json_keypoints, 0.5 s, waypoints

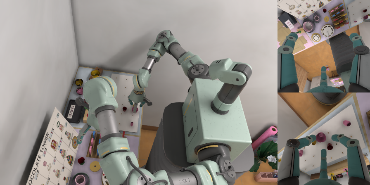R 300 -326 92, 0 0 -100, 93 37 0, 49, tips 0 -32 147, 29 16 147, -28 16 146. L 446 99 519, 0 0 -100, 0 -100 0, 142, tips 0 82 147, 71 -41 147, -71 -41 147. Base. Camera 381 515 1291, -6 -62 -78, -99 -4 11
{"right": {"points": [299.3, -326.6, 212.4, 267.5, -339.3, 92.3, 331.7, -313.7, 92.5], "thumb": [0.0, -32.4, 147.0], "index": [28.6, 16.3, 147.1], "middle": [-28.1, 16.1, 146.3]}, "left": {"points": [446.7, 98.9, 639.3, 446.5, 18.0, 519.3, 446.1, 180.1, 519.4], "thumb": [0.0, 82.0, 146.6], "index": [71.1, -41.0, 146.5], "middle": [-71.1, -41.0, 146.5]}, "base": [0.0, 0.0, 0.000]}

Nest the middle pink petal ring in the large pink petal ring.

{"right": {"points": [298.6, -340.6, 199.9, 268.0, -356.8, 79.8, 329.5, -323.8, 79.9], "thumb": [0.0, -33.4, 147.0], "index": [28.7, 16.5, 147.0], "middle": [-28.5, 16.8, 146.3]}, "left": {"points": [446.6, 98.8, 639.4, 446.5, 17.9, 519.3, 446.0, 180.0, 519.4]}, "base": [0.0, 0.1, 0.000]}
